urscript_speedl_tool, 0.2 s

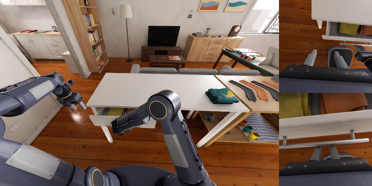R -112 680 354, 2 91 41, 100 0 -5, 26. L -383 466 382, 9 99 10, 99 -9 -5, 56. Base. Camera 1427, 0 66 75, 100 0 0

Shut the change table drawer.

speedl(in_tool([0.076, -0.002, 0.035, -0.03, 0.23, -0.02]), a=5) # right
rq_move(195) # right
speedl(in_tool([0.000, 0.000, 0.000, 0.00, 0.00, 0.00]), a=5) # left
rq_move(126) # left
set_base([0.000, 0.000, 0.00])
